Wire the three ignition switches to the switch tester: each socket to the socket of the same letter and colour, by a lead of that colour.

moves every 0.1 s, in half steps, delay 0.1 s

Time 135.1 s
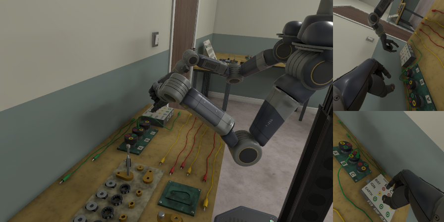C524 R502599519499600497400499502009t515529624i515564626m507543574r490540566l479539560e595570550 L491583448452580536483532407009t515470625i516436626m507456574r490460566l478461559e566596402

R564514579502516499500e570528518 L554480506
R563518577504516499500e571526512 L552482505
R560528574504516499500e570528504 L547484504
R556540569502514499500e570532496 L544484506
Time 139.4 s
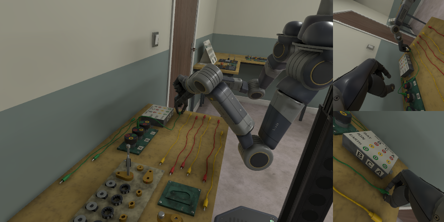C524 R524629546498600500402498520000t515534624i516555626m507543567r490541560l479540554e628589546 L512575451453580536483532407009t515470625i516436626m507456574r490460566l478461559e576600403

R503436495497496503500t502511497m500500497r500501497l500501498e495480525 L502494520
R502424493491492505500e495474531 L503492524
R502424487483488505500 L502490529
R502432480475484508500m500501498r500501498l500501498 L502490533
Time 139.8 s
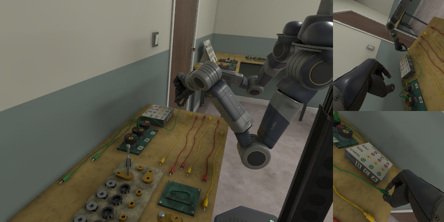C524 R524613544495600493401496515000t515534624i516555626m507543565r490541557l478541552e627584551 L513574457453580536483532407009t515470625i516436626m507456574r490460566l478461559e574599404

R503442474471482509500 L501488537
R501450470471480509500 L502486541
R502460466472480511500 L503488543
R501466462472482511500 L503488543
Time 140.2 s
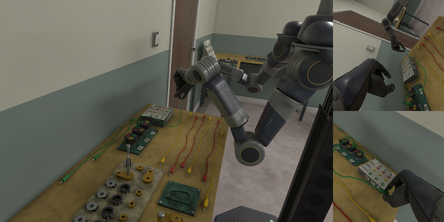C524 R523602537491595471400491501001t515534624i516555626m507545563r490542556l478542551e627583552 L512571466453580536483532407009t515470625i516436626m507456574r490460566l478461559e571598406

R502470460471482509500 L503486543
R502472458471480509500 L503488545
R499476456471480509500e492502494 L503490545
R501480456471482509500e491504492 L505492544
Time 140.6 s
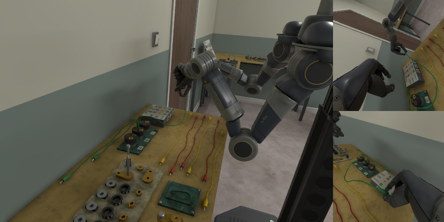C524 R523596527490586450402483490001t515534624i516555626m507545563r490542556l478542551e626584551 L513569477453581536483532407009t515470625i516436626m507456574r490460566l478461559e567596410

R501484456474482510500 L507494544
R500486452474480510500 L508498541
R499484450471480509500 L512504538
R500484452471482509500 L512510534
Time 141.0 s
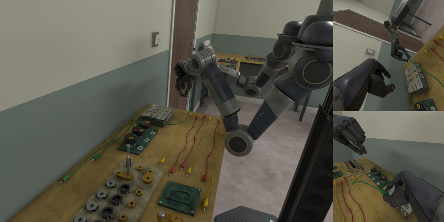C524 R523592517494573432406473480001t515534624i516555626m507545563r490542556l478542551e623587547 L514569486453580536483532407009t515470625i516436626m507456574r490460566l478461559e566595413

R499486450471482509500t503512496i502489496m500501499r500501500 L516514524
R500486446472482511500 L517516516
R499484442474482510500 L515518508
R499482442473482508500 L513518502
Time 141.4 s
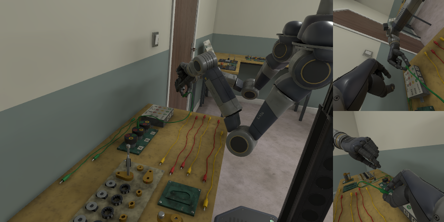C524 R523589506498558419411462475001t516534624i517555626m507545562r490543556l478542551e620589543 L517572491453580536483532407009t515470625i516436626m507456574r490460566l478461559e568596413

R499484448477484507500 L512516498
R500488458485490505500e485502492 L510514497
R501492477492494502500 L506508498
hold
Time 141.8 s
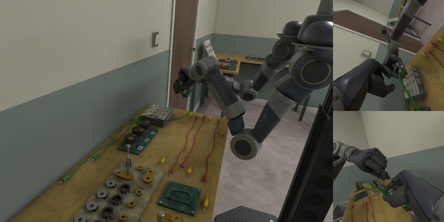C524 R523585496505546411415455472001t516534624i517555626m507546562r490543556l478542551e616590540 L519576491453580536483532407009t515470625i516436626m507456574r490460566l478461559e572598412

hold
R502500499
hold
hold
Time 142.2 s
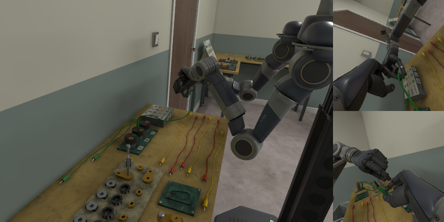C524 R523585496505546411416454472001t516534624i517555626m507546562r490543556l478542551e616590540 L519576491453580536483532407009t515470625i516436626m507456574r490460566l478461559e572598412

L514506498503500503500
L529512498504500505500
L535516498504500505500
L533516498503500503500
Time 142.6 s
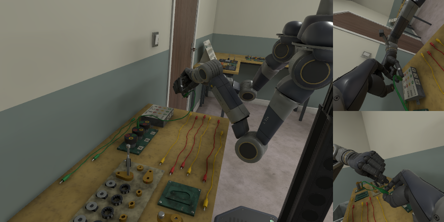C524 R523585496505546411416455472001t516534624i517555626m507546562r490543556l478542551e616590540 L523578491451579538482533407009t515470625i516436626m507456574r490460566l478461559e576599410

L525514499502500501500
L516510499
L510506499
hold
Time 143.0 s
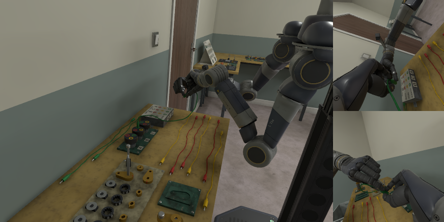C524 R523585496505546411416455472001t516534624i517555626m507546562r490543556l478542551e616590540 L527581491450578539482534408009t515470625i516436626m507456574r490460566l478461559e583602408

hold
hold
Lt500494500i500506500
hold
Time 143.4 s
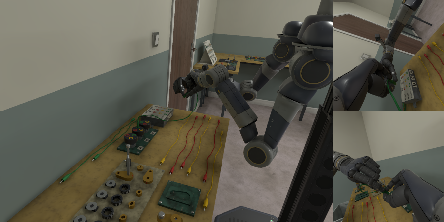C524 R523585496505546411416455472001t516534624i517555626m507546562r490543556l478542551e616590540 L527581491450578539482534408008t515469625i516437626m507456574r490460566l478461559e583602408

Lt500494500i501507500
Lt500494500i501507500
Lt500495500i501507500
Lt500496499
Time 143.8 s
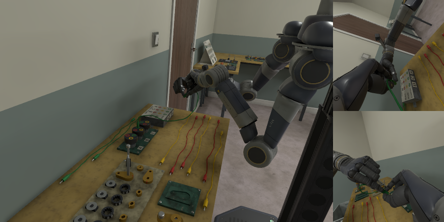C524 R523585496505546411416455472001t516534624i517555626m507546562r490543556l478542551e616590540 L527581491450578539482534408000t515463625i516444627m507456574r490460566l478461559e583602408

Lt501490497i502511497m500501499r500500498l501500499
Lt501489496i502512496m500500497r500500497l501500497
Lr500500497
Lm500500497r500500497l501500497
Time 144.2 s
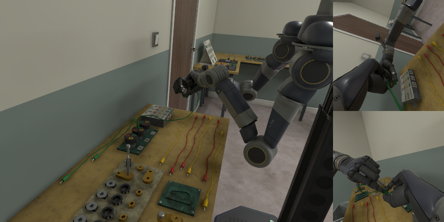C524 R523585496505546411416455472001t516534624i517555626m507546562r490543556l478542551e616590540 L527581491450578539482534408000t515462625i517446626m507456572r490460564l479461558e583602408

Lm500500497r500500497
Lm500500497r500500497l500500498
hold
Rt501507498i500494498 Lm500500497r500499498l500499498
Rt500501500i500499500
Rt500499500i500501500
Rt500497500i500502500 Lm500499498r500499499l500499499
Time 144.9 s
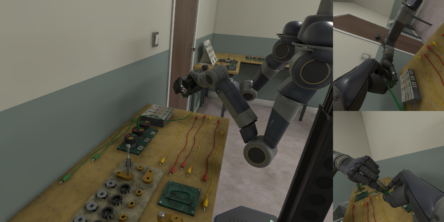C524 R523585496505546411416455472002t515534624i516556626m507546562r490543556l478542551e616590540 L527581491450578539482534408000t515462625i517446626m507456566r490460559l479460553e583602408

Rt500496500i500503500
Ri500504500
Rt501499500i500505500m500500501r500500501l500500501 Lr499499499
Rt500501500i499504499m500499505r500498504l500498504
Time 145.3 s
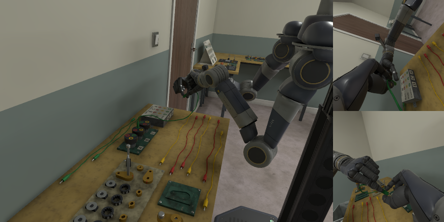C524 R523585496505546411416455472008t515530624i516560626m507546562r490543556l478542551e616590540 L527581491450578539482534408000t515462625i517446626m507455564r490459558l478459553e583602408

Rm500498507r500499503l500499503
Rm500497506r500498506l501498505
R501494510m500500505r500499504l501500503
R500484534m499500505r500500504l500500503
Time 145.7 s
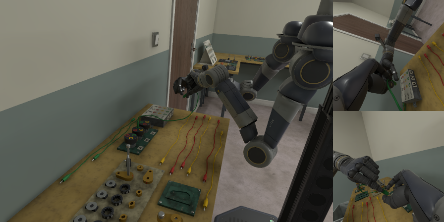C524 R523585496505546411416455472008t515531624i516563625m507543569r490541560l478540555e616590540 L527581491450578539482534408000t515462625i517446626m507455564r490458557l478459552e583602408

R497478551504500505500m499501503r500500502l500500502 L497498503499500498500
R495480554514500512500m500500502r500500502 L489500512496498495500
R494488550524500516500r500500502 L479502521495494489500
R494496542527500519500m500500501r500500502l501500501 L473504527493492485500
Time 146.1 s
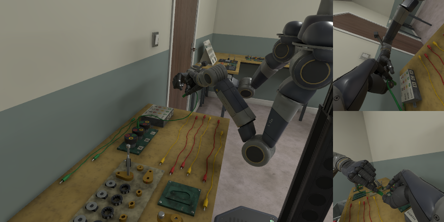C524 R522582507502552415418452468008t515531624i516563625m506543573r490541565l478540558e613585546 L525581493452580537484533407000t515462625i517446626m507455564r490458557l478459552e579600410

R495500537527500521500 L469502530492490481500
R493504533529500520500e498480521 L468502531492490480500
R493506531529502520500l500499501e500482521 L469502530492490480500
R494508529529500520500 L471502530490490480500
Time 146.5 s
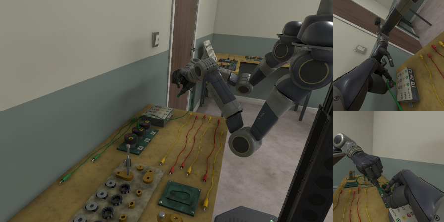C524 R520583515494567426425448459008t515531624i516563625m506543574r490541566l479540559e613582549 L519582499461587529494529405000t515462625i517446626m507455564r490458557l478459552e570596416

R496508526529500520500 L473500527490490480500
R496508526529500520500 L472502525492490480500
R495508525527500521500 L472504525492490481500
R495508525527500521500 L473506527492490481500
